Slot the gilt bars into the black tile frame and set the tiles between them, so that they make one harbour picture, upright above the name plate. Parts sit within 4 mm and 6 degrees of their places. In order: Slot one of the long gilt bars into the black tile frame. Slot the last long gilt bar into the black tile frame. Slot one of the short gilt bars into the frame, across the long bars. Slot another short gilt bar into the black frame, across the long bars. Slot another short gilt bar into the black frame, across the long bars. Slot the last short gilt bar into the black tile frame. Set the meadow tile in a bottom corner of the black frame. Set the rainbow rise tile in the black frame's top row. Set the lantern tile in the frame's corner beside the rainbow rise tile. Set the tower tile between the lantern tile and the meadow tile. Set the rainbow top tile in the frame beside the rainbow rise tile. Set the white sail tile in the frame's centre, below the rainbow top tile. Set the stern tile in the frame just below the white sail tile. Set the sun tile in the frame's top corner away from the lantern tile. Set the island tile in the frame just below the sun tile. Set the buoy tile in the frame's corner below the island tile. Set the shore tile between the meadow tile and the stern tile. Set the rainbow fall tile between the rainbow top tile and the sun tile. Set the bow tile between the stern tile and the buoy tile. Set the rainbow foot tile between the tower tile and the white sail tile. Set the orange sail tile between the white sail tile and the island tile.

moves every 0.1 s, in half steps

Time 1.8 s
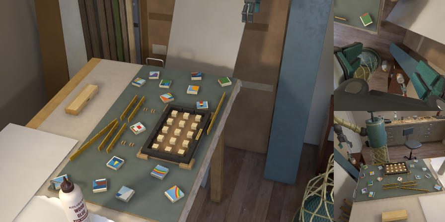C539 R584713677499600500541500591112e702643698

hold
R498494499
R499480497e500482500
R501464498e500464500
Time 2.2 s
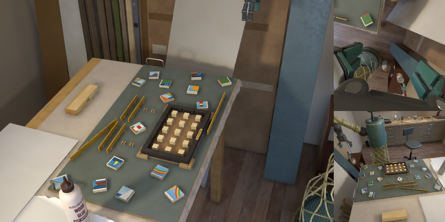C539 R584711677499600500541501591112e702641698

R501452498e501454498
R499452497e501456498
R498454499e501458498
R500460500e500460500
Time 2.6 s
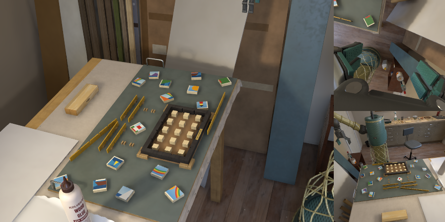C539 R584699677499600500541501591112e702632698

R501468498e499464502
R501482498e498474503
hold
hold
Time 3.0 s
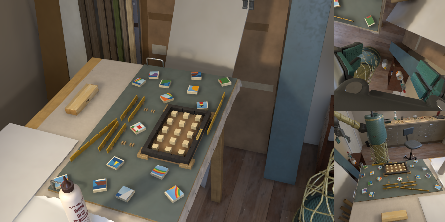C539 R584696677499600500541500591112e702626698

hold
hold
hold
B500500503
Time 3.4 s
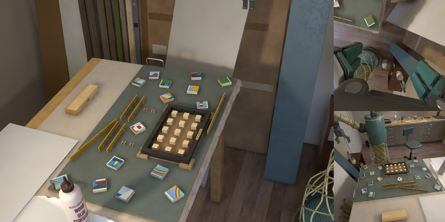C539 R584696676499600500541500591112e702626698

B500500510
B500500519
B500500528
R496498495 B500500536
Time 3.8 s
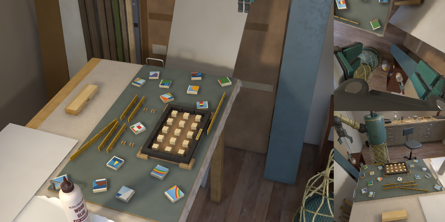C539 R575696668499600500535501594112e693626698

R496498495 B500500544
B500500552
B500500559
R498500496 B500500564
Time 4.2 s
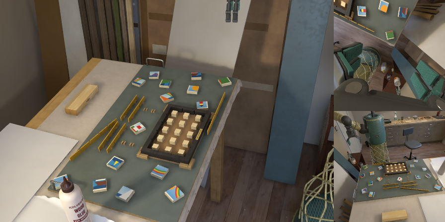C539 R555696644499600500519501598112e668626694

B500500569
B500500574
B500500577
B500500579
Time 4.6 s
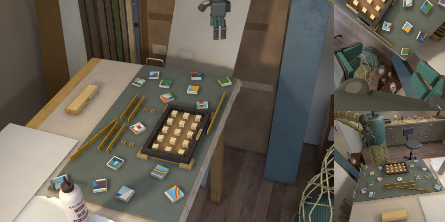C539 R537696612500600499499501600112e635626681

B500500579
B500500581
B500500580
B500500577
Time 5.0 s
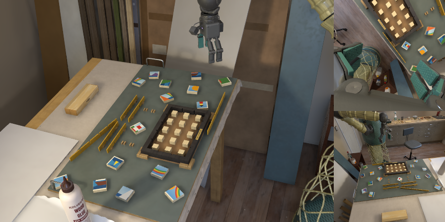C539 R524696562500600500472500596112e602626659

B500500574
B500500571
B500500566
B500500560
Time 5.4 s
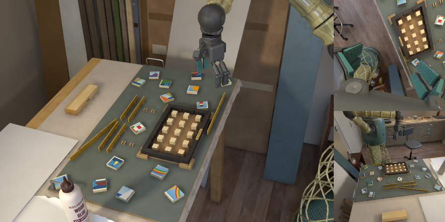C539 R523696523500600500452500588112e579626634

B500500554
B500500546
B500500538
R501498503 B500500530
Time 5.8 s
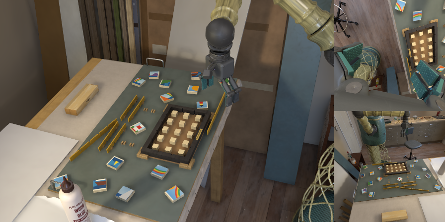C539 R527696499500600500441500581112e566626614

B500500522
R501500503 B500500513
R502500504 B501500505
B505500500
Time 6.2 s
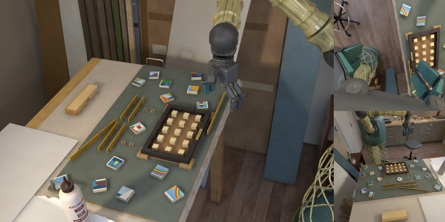C539 R528696493500600499438500578112e563626608

B513500499
B521500499
R494504494 B528500500
B535500500
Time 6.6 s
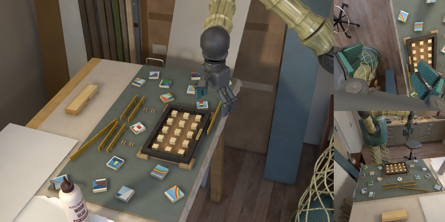C539 R521696488500600499438500579112e556626603

B542500500
B548500500
B554500500
B559500500
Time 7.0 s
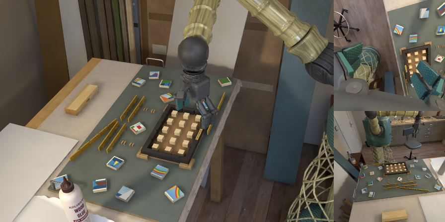C539 R502696474500600499438500579112e540626590

B561500500
B565500500
B567500500
B568500500
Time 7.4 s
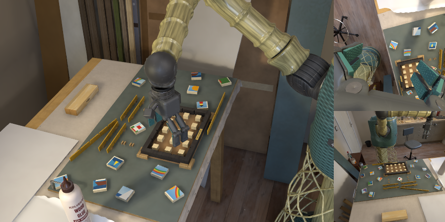C539 R480696456500600499438500579112e518626573

B568500500
B566500500
B564500500
B562500500
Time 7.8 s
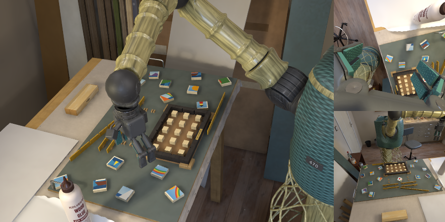C539 R459696440500600499438501579112e494626554

B558500500
B553500500
B548500500
B542500500
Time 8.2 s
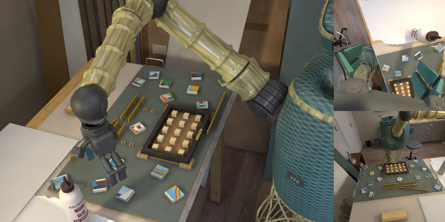C539 R439696424500600499438501579112e476626540

B535500500
B528500500
B520500500
B512500500
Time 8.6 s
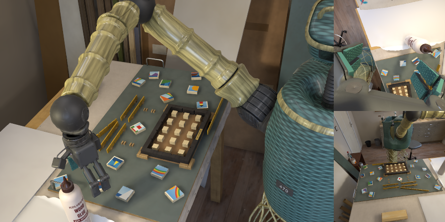C539 R430696417500600499438501579112e466626532

hold
B500500495
B499500486
B500500477
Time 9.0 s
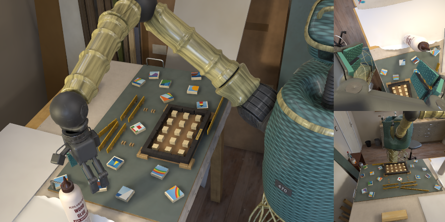C539 R429696421500600499440500580112e466626534

R499500502 B500500468
R499500502 B500500459
R502498504 B500500452
B500500445
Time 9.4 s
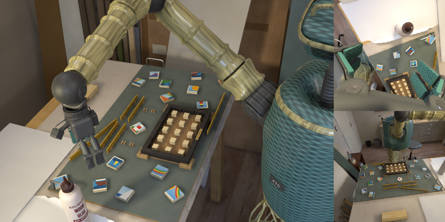C539 R425696446500600499451500587112e476626551

R502498501 B499500438
B500500432
B500500428
B500500424
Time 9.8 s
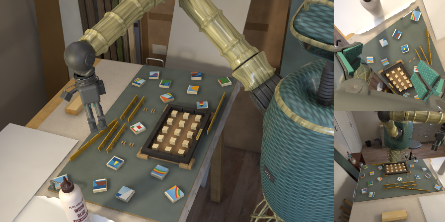C539 R425696486500600499471501596112e497626576

R503500499 B500500422
R503498499 B500500421
B500500421
B500500420
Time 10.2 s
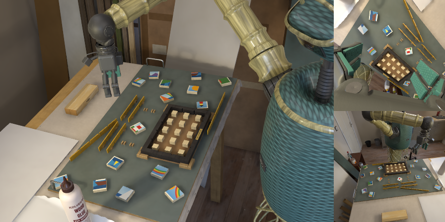C539 R437696529500600499495501600112e528626600

B500500422
B500500426
B500500429
B500500434
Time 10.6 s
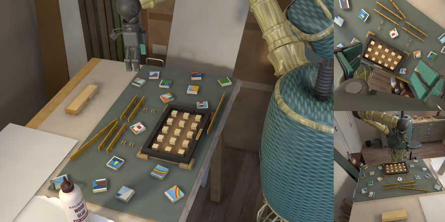C539 R456696566499600499518501598112e561626614

B500500440
R499500497 B500500446
R498500496 B500500454
B500500462
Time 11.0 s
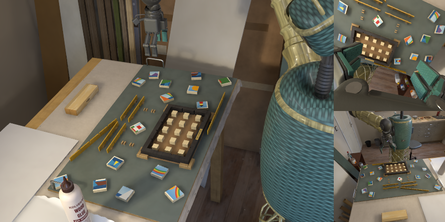C539 R474696588499600499533501594112e587626620

B500500471
R498500496 B500500480
B500500489
R496500495
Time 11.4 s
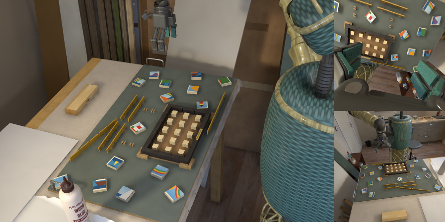C539 R481696595499600500538501593112e598626621

hold
hold
hold
hold
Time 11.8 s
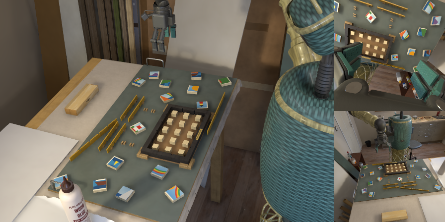C539 R480696595499600500538500593112e597626621

R490504493500496500500
R475510486500490500500
R455524478500480500500
R435542468500470500460
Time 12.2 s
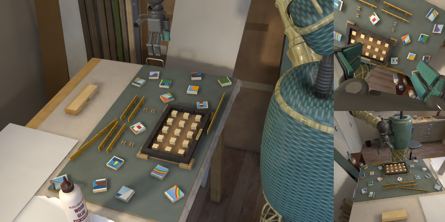C539 R473700591500600500527501596112e591626619

R411564457500460500460e399518487
R397578450500454500460e381530485
R389590447500452500460e373540479
R387594446501450503460e372548474
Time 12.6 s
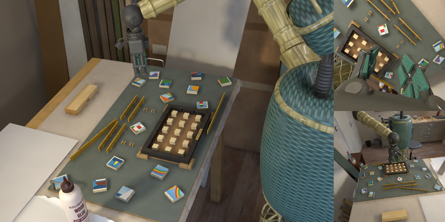C539 R450718580501600500492500600042e566632615

R388596444501448503467e375556469
R388594444501448503500e376562463
R387594443499450502500e380570461
R387596443499450502500e382578454
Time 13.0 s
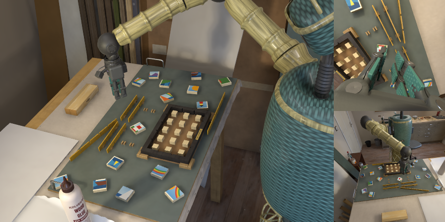C539 R426739568501600500455501589022e538645607

R387596446501450503500e389582447
R392596446501450503500e395586441
R400594452501454503500e408586440
R415590459500462504500e423582446
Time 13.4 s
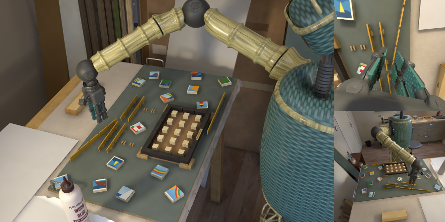C539 R403760557501600500427501568022e514664594

R439578470501472503500e446568458
R461562482501482503500e464550472
R481540492501490503500e483530486
R494524498e494518498
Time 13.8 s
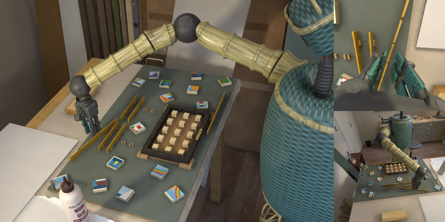C539 R396772553501600500419501558022e505677586

R498510499e502504501
R500502500
hold
hold
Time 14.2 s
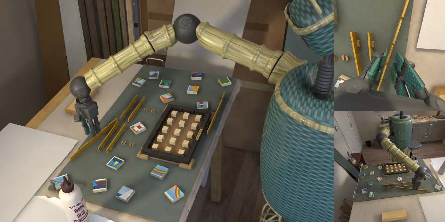C539 R395773553500600500419500558022e505677586

hold
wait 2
R502498501
hold
hold
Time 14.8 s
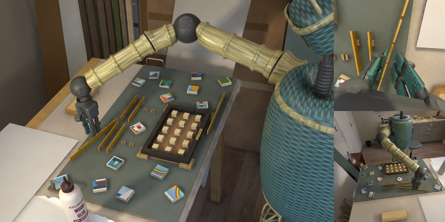C539 R396773554500600500419500559022e505677587

hold
R499512497500500500490
R499526497
R499532497
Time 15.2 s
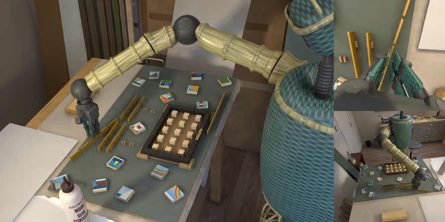C539 R396776553500600500419500559012e504679586

R497528498
R497522498
R499518497
R501512498
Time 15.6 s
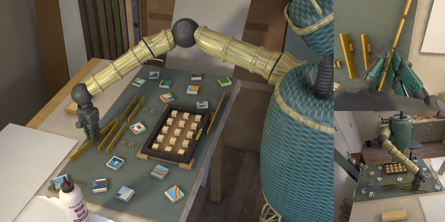C539 R395781553500600500419500559012e503681585

hold
R500500500
R500500500499500502488
hold
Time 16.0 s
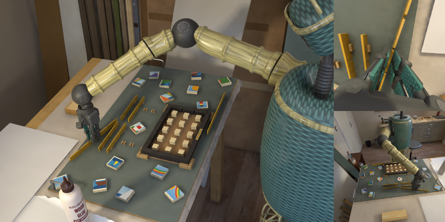C539 R395782553500600499419500559008e503682585

R502500501500500500500
R501498498
hold
hold
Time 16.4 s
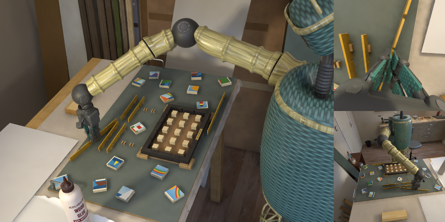C539 R395781553500600500419500559003e503681586

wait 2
R503490499
R509476501e510490514
R525456502500498500500
R547444502500496500500
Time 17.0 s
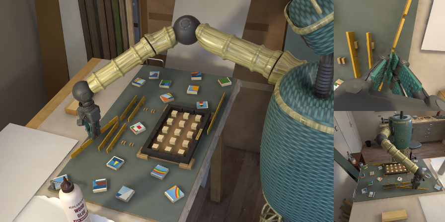C539 R398777553500600500419500558003e506678588

R573448502500494500500
R595462504499492497500e563446557
R611480505499490497500e570456565
R622494507499490497500e575460565
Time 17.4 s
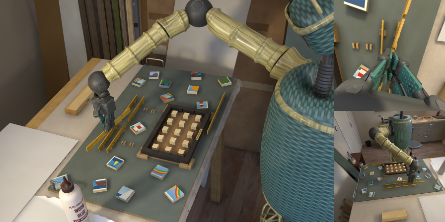C539 R417768554499600500415499553003e519665600

R625498505499490497500e577464562
R627498503499490497500e577468557
R627500503499488497500e578474553
R625502505499488497500e579478551
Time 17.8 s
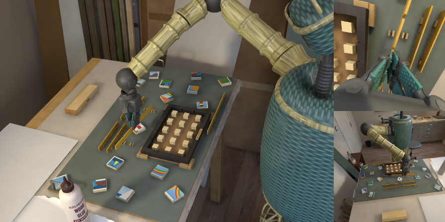C539 R445768555499600500411499546003e536658613

R623500506499490497500e578480548
R621500505499490497500e577482543
R610500502499490497500e573488538
R593500503499492497500e563492531
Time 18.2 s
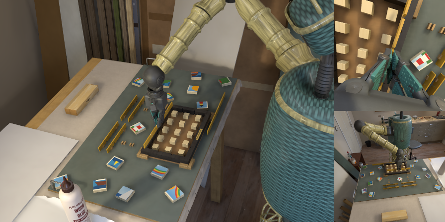C539 R471768556499600500408499539003e554654623

R568504501499494497500e544498524
R545508501e526502515
R522514500e509506508
R506516499
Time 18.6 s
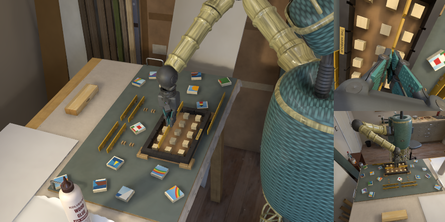C539 R481769557500600500407500537003e560654627

hold
R500504500500498500500
hold
hold
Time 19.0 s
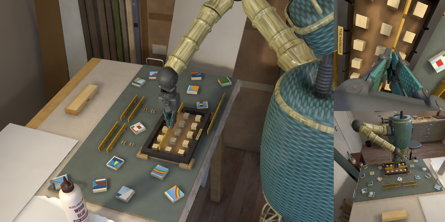C539 R481771557500600500407500536003e560655627

hold
hold
R499498497
R498498496
hold
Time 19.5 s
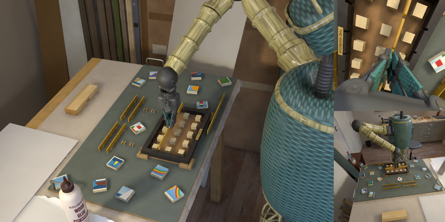C539 R481771557500600500407500536003e559655627

hold
hold
R500508500
R497514501
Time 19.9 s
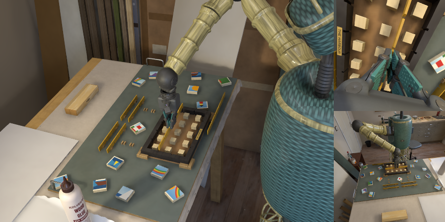C539 R481772557500600500407500536003e559655627

R497512501
R497506501
R499502502
R499502502
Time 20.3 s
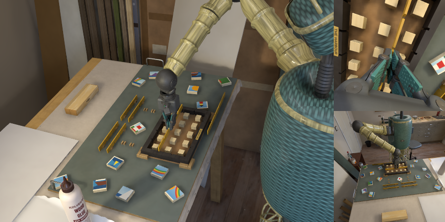C539 R481773557500600500407500536003e558656626

R496502502
R496500502
R497498498
R498500496
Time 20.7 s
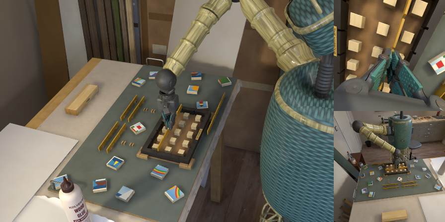C539 R480774557500600500407500536003e558656626

R502500497
R504500498
R503500499
hold
hold
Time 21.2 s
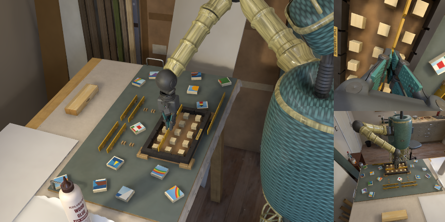C539 R480774557500600500407500536003e558655626

R501500498
R503504499
R502508501
R502512501499500502500
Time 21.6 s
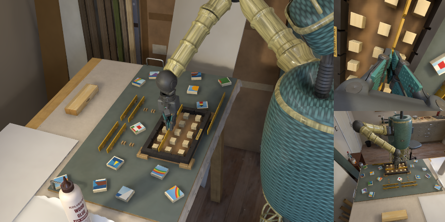C539 R481775557500600500407500536003e557655626

R500512500499500502500
R500512500
R501512498e500514507
R501512498
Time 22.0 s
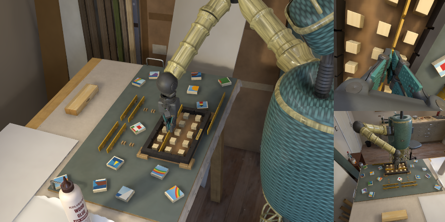C539 R481777557500600501407499536003e556657626

R500512500
R500516500
R500518500
R498500499500500500500
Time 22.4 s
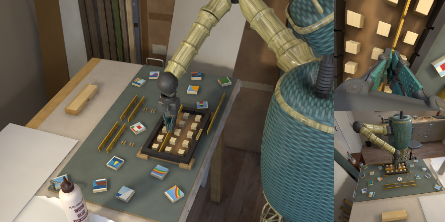C539 R481777557499600500407499536003e557657627

R500500500
hold
hold
hold
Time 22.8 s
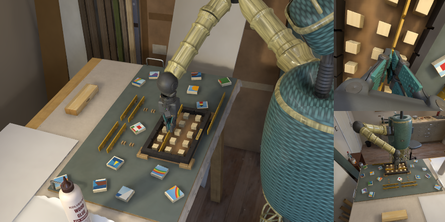C539 R481777557499600500407499536003e557657626

hold
R500502500498500499500
R499504502
R498504499
hold
